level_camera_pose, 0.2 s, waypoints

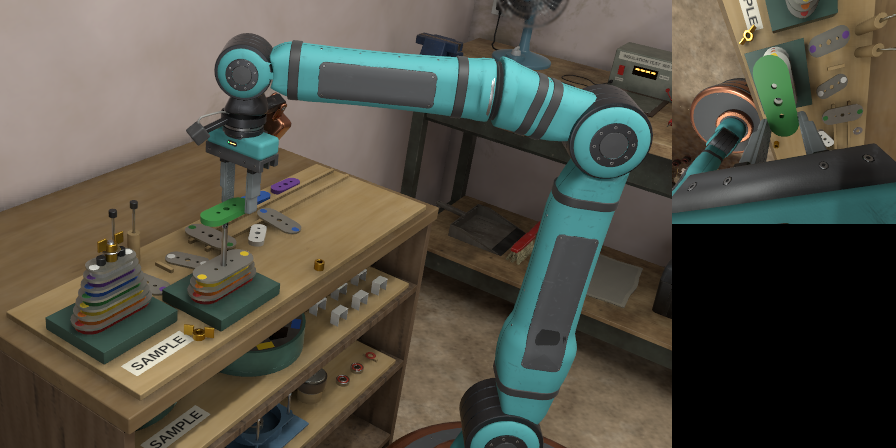R -97 586 1161, 0 100 0, -83 0 56, 38. Camera 772, 5 47 88, 99 -10 0
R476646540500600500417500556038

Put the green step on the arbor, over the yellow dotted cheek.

R475648540500600500418500557029
